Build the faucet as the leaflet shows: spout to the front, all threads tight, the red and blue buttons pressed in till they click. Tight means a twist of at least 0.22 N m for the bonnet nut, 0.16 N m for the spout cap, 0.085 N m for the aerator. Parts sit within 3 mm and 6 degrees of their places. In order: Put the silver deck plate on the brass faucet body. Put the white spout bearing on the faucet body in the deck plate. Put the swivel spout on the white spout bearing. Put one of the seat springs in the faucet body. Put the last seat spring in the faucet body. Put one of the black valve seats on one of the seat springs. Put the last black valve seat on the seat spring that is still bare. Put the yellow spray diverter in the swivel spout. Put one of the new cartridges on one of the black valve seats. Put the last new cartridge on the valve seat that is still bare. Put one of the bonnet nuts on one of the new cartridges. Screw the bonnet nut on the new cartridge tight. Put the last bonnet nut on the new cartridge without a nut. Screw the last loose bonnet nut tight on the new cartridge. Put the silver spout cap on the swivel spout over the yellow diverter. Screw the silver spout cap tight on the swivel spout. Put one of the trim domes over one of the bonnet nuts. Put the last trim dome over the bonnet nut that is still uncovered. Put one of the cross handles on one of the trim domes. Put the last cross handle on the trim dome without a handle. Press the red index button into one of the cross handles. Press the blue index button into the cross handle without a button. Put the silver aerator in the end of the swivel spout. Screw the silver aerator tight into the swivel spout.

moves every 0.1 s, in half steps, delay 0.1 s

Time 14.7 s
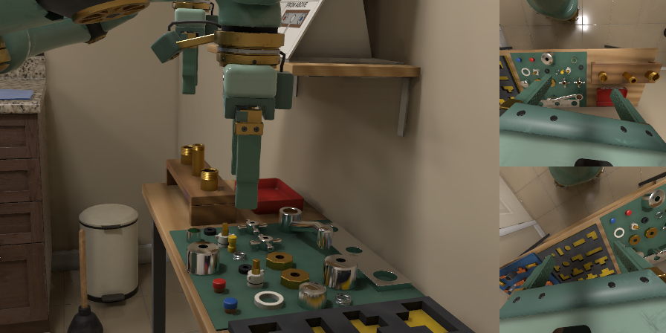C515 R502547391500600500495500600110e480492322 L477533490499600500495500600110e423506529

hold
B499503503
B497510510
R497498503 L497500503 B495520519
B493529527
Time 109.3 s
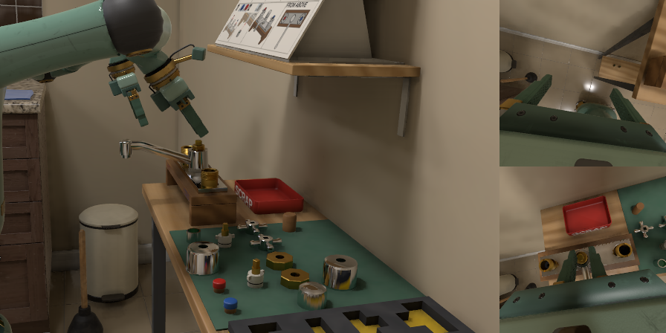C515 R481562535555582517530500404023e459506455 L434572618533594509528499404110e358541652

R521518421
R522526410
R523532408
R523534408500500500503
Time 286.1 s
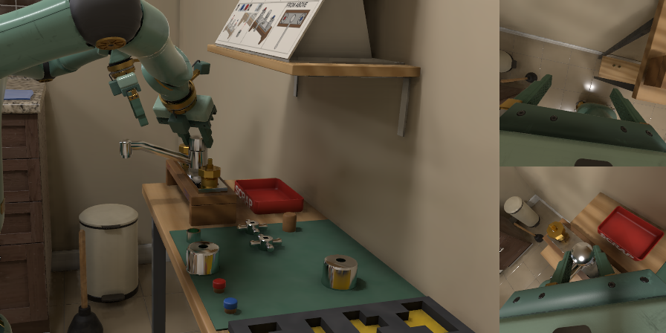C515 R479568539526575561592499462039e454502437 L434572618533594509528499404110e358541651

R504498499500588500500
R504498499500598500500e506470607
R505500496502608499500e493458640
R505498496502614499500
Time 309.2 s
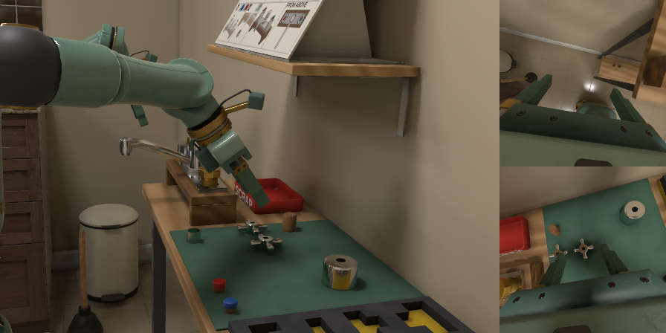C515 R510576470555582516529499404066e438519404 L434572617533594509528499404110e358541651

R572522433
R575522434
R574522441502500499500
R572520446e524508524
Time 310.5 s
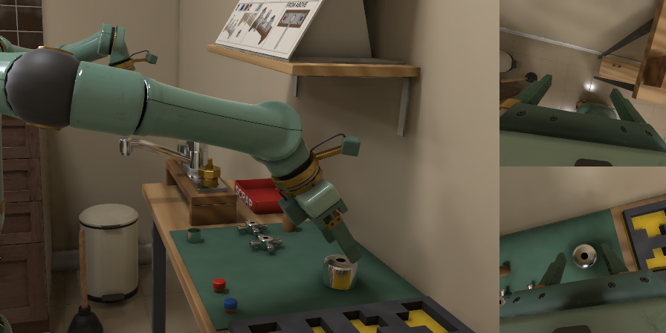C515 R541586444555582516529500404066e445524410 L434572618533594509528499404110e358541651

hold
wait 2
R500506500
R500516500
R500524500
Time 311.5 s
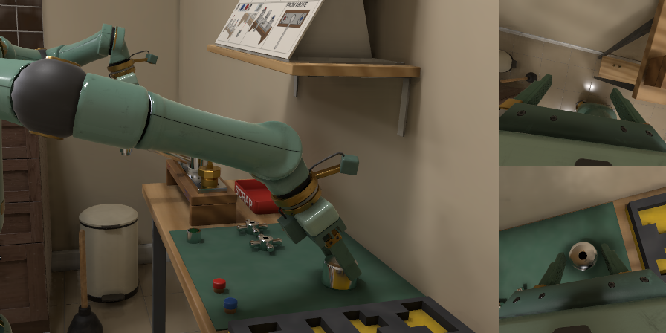C515 R541593444555582516529500404066e445527411 L434572617532594509528499404110e358541651

hold
hold
hold
R500500500500498500460
R500500500500498500460
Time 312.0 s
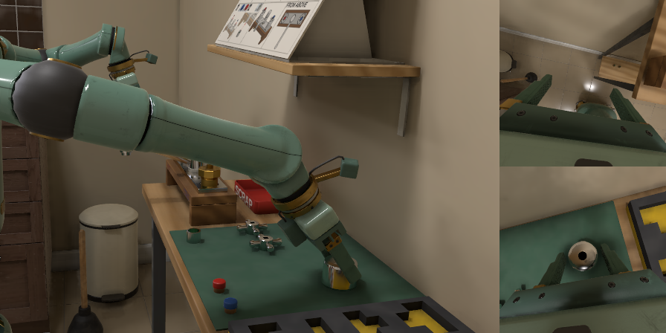C515 R541594444555582516529500404066e446528411 L434572618533594509528499404110e358541651

R498498501500500500460
R498498499500500500490
R499498498500500500490
R500498500500500500490
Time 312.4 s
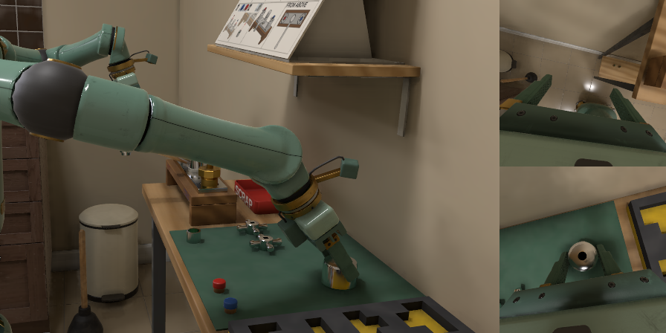C515 R541594444555582517530500404052e446528411 L434572618532594509528499404110e358541651

hold
hold
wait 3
R498484501
R496470501
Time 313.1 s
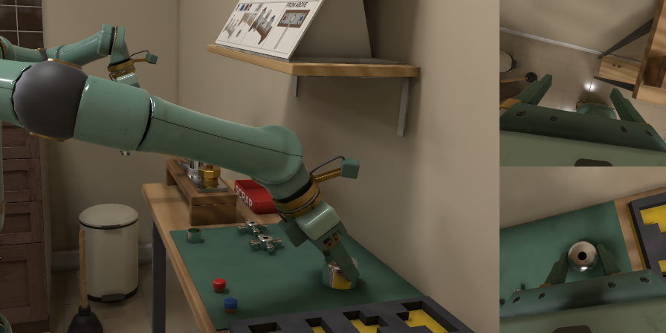C515 R541593444555582517530500404052e446528412 L434572618532594509528499404110e358541651

R490464509
R479464521
R460470541
R443474560
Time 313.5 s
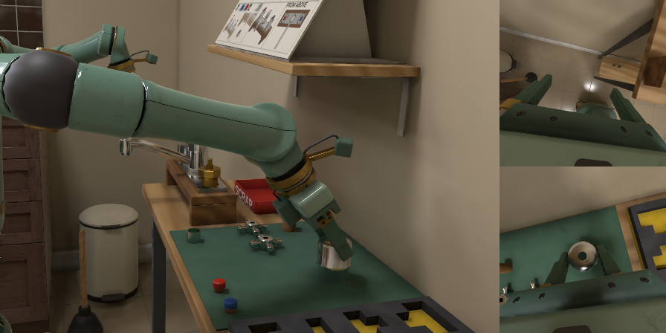C515 R538586448555582517529500404052e444525409 L434572618532594509528499404110e358541651

R430476568
R427478571e489478491
R425478570
R423478570
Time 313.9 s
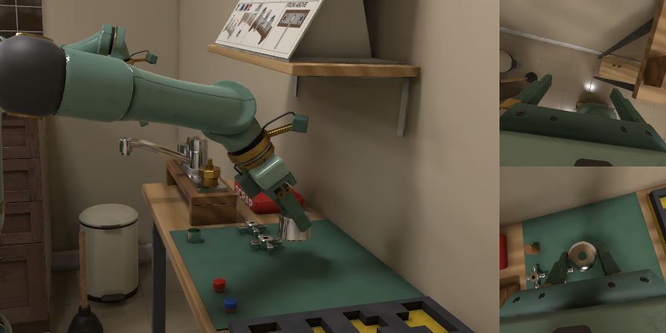C515 R523581463555582517529500404052e441521406 L434572618532594509528499404110e358541651

R423476570
R422476569
R422474569
R422472569
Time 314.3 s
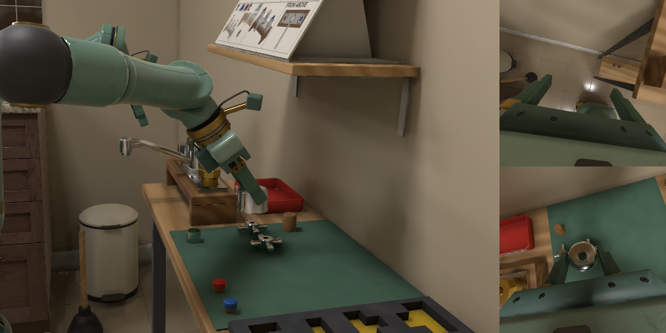C515 R505576478555582517529500404052e441518406 L434572618532594509528499404110e358541651

R424470568e522470533
R424468568e524460541
R426468569
R431468570
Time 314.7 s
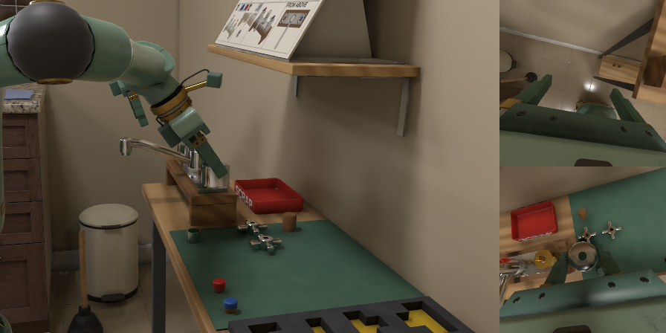C515 R489569493555582517529500404052e445512413 L434572618532594509528499404110e358541652

R440472567
R456478563
R473486550500500500500
R485492534
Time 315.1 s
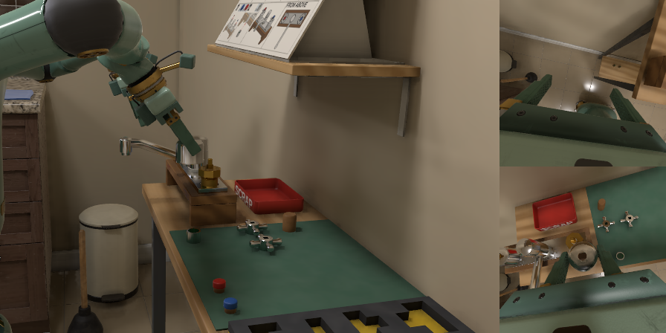C515 R477563507555582517529500404052e451505426 L434572618532594509528499404110e358541652

R492496517
R498498507
hold
hold
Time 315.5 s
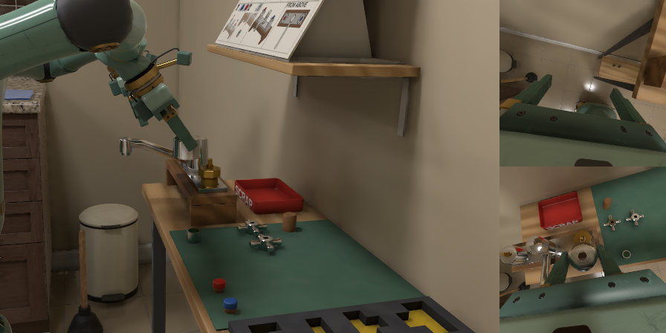C515 R476562511555582517529500404052e452503431 L434572617532594509528499404110e358541652

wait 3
R507500502
R519500507
R534500511
R546500514500500500500
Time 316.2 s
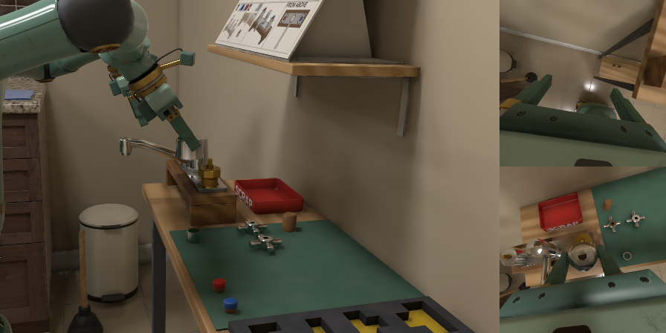C515 R478563512555582517529500404052e453503432 L434572618533594509528499404110e358541652

R539500512
R525500507
R511506503500500500500
R502514499
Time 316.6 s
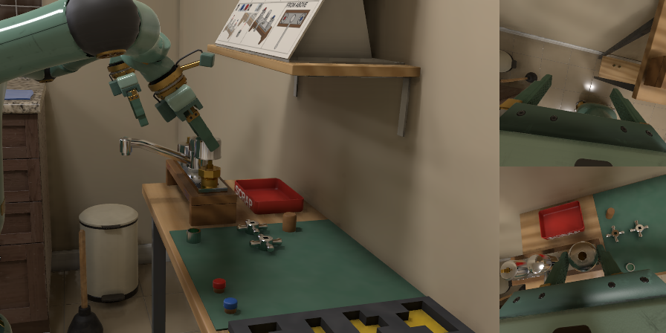C515 R487563514555582517529500404052e454505434 L434572618532594509528499404110e358541652

R500520500
R500518500
R498510499e500498500
R498502499
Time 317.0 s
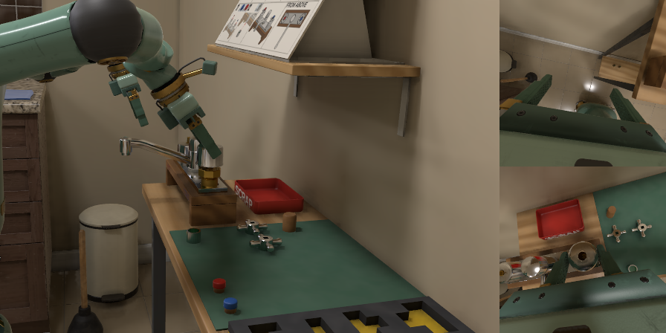C515 R487567514555582516529500404052e455507435 L434572618532594509528499404110e358541652

hold
hold
hold
R500502500
R501506502
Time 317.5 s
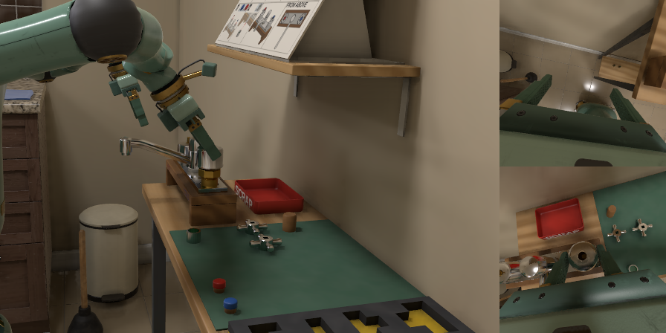C515 R487568514555582516529500404052e455507435 L434572618533594509528499404110e358541652

R501508502
R498510501
R498510499
R500498500500500500500
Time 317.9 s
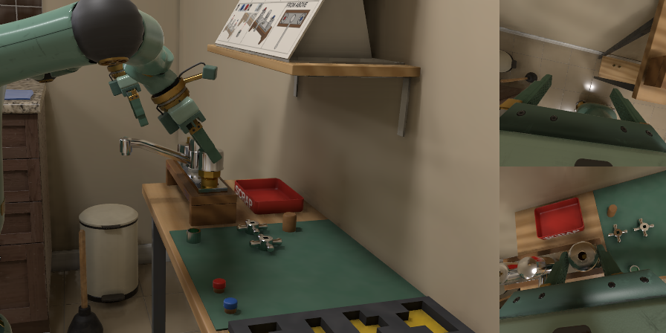C515 R488569514555582516529500404052e455507435 L434572618533594509528499404110e358541652

R499500498
hold
hold
hold
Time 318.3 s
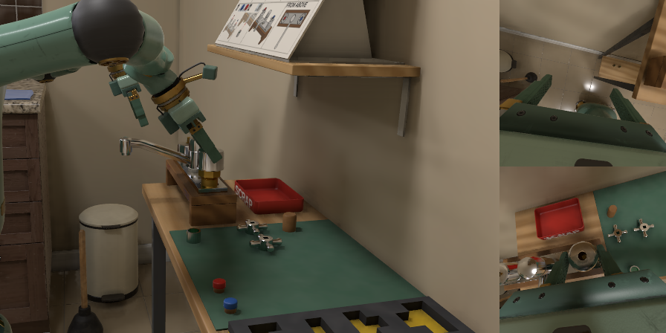C515 R488569514555582516529500404052e455507435 L434572618532594509528499404110e358541652

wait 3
R500500500
hold
R501502502
R499502502
hold
R496500501
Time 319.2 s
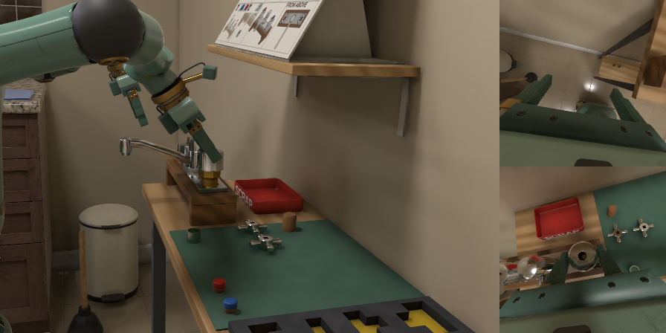C515 R488569514555582516529499404052e456507436 L434572617533594509528499404110e358541652

R496502499502500501500
hold
R495502497
R497500497
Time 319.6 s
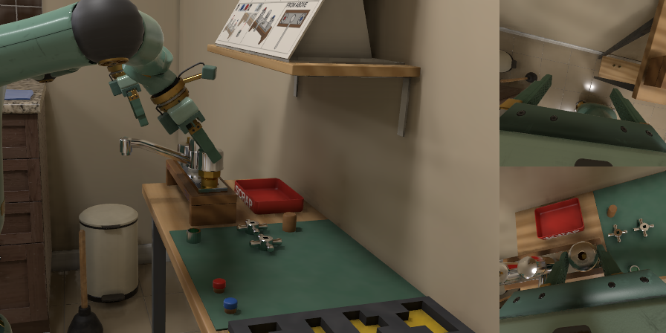C515 R487569514555582516529500404052e455507435 L434572618532594509528499404110e358541652

R499498498
R500500500
R502502499
R502502499
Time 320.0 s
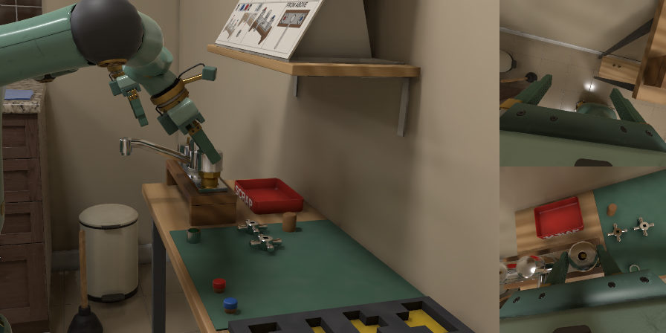C515 R487569514555582517529500404052e455508435 L434572618533594509528499404110e358541652

R502502499
R498502501
hold
R498500501
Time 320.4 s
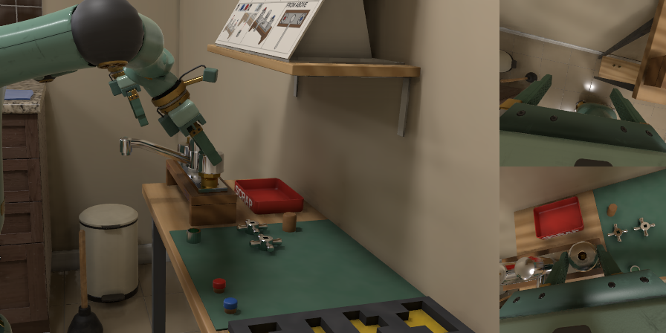C515 R488570514555582517529500404052e456508435 L434572618533594509528499404110e358541652

R498500501
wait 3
R498502501
R498506501
R500508500
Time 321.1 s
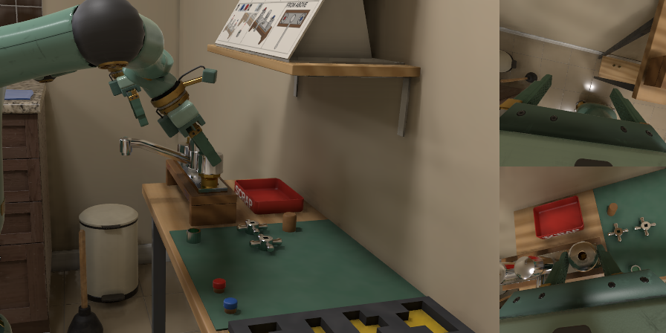C515 R487571514555582517529500404052e456509435 L434572618533594509528499404110e358541652

R500508500
R500508500
R498510501
R498510501
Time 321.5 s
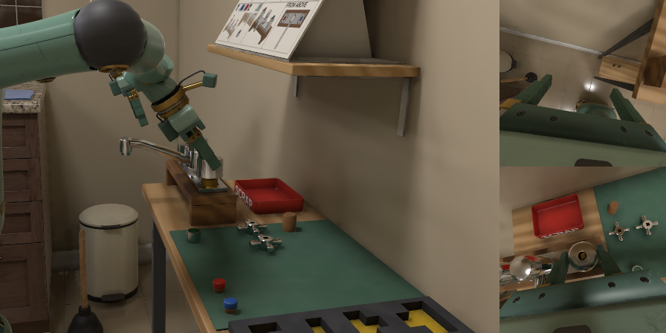C515 R487573514555582517529500404052e456510435 L434572617533594509528499404110e358541652

R500510500
R500508500
R500508500
R500510500
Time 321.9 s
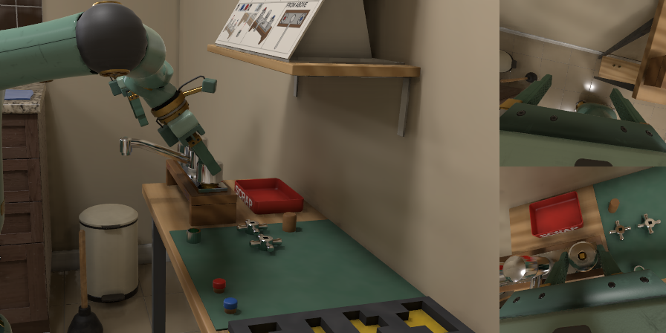C515 R487575514555582517529500404052e456511436 L434572617533594509528499404110e358541652

R500510500
hold
hold
hold
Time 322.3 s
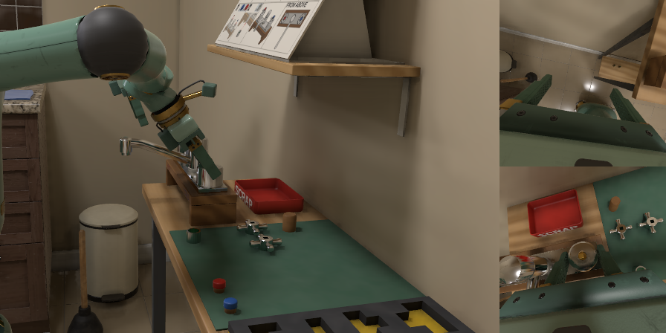C515 R487577514555582517529500404052e457512436 L434572617533594509528499404110e358541652

R498502501500500500515
R498502501500500500512
hold
R499488498
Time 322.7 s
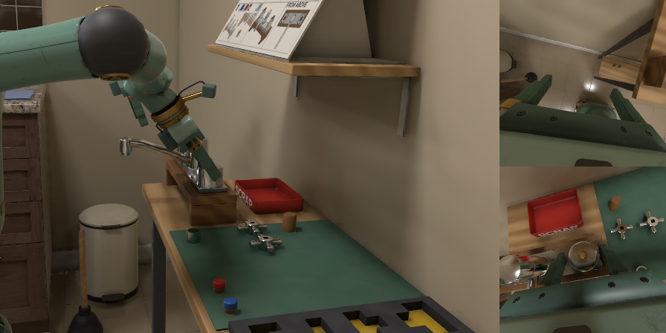C515 R487577514555582517529500404064e457512436 L434572618532594509528499404110e358541652

R499474498
R497464497500498500500
R493460492500494500500
R489468478500490500500
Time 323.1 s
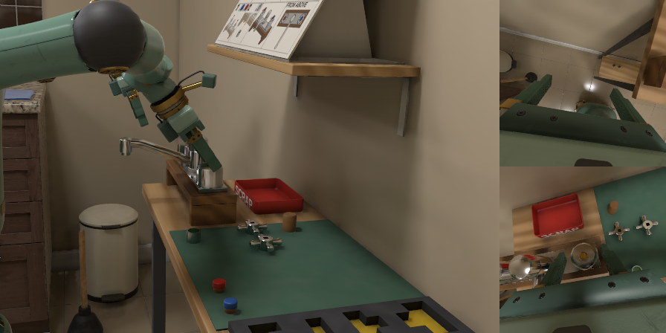C515 R487571514555582517530500405064e456510435 L434572618533594509528499404110e358541652

R487480464501486498500
R494492450501478498500
R505504438501470498500
R519516438503462497500e446532409
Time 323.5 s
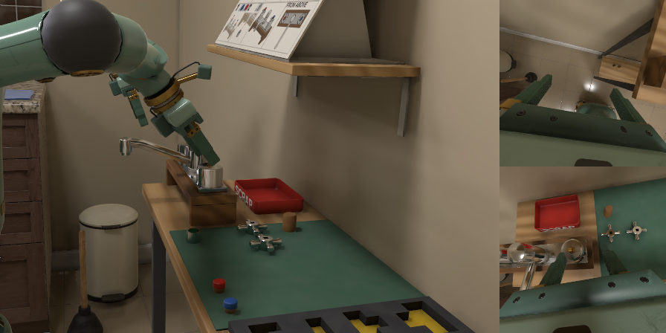C515 R486568505553581526544500410064e451510423 L434572618533594509528499404110e358541652

R534528444503456497471
R548538459503454497500
R559552474503452497500
R563558488505454494500
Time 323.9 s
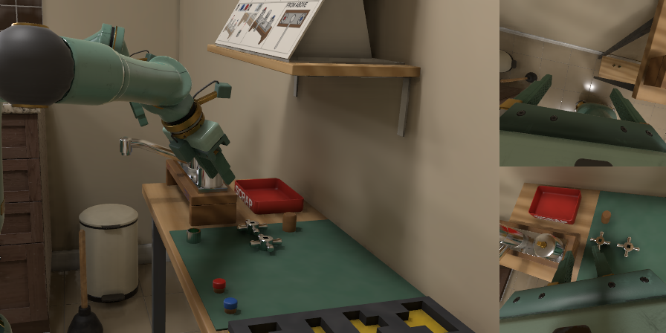C515 R494575494542579544571501430035e441518407 L434572617533594509528499404110e358541652

R562562497505460494500
R546552501503472497500
R528534504501482498500
R514516504
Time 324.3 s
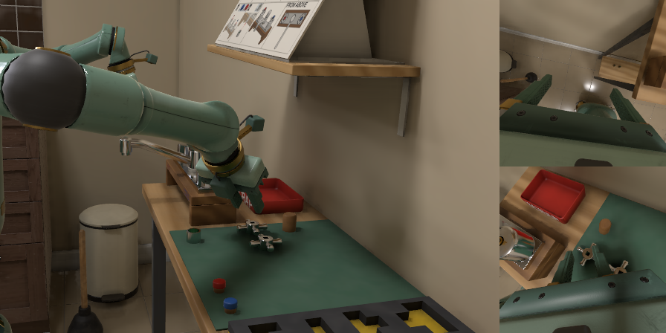C515 R506588493531577556587500450035e444524409 L434572618532594509528499404110e358541652

R505506503500496500500
hold
R500500500
hold
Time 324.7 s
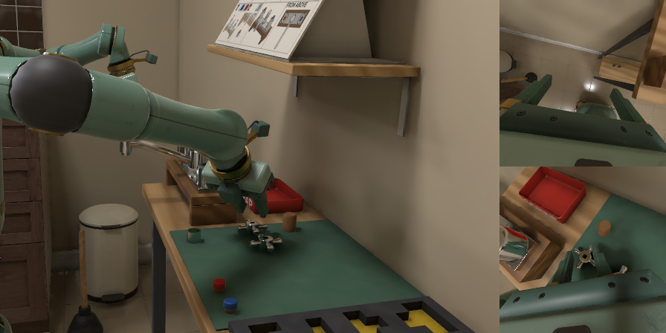C515 R507589494530577557588500453035e445526411 L434572618533594509528499404110e358541652

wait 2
R500510500
R501520502
R501524502
R500520500
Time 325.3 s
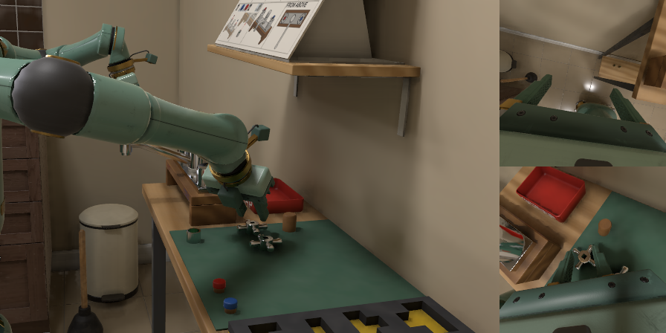C515 R508592494530577557588500453035e446527411 L434572618533594509528499404110e358541652

R500512500
hold
hold
R498500501502500499465
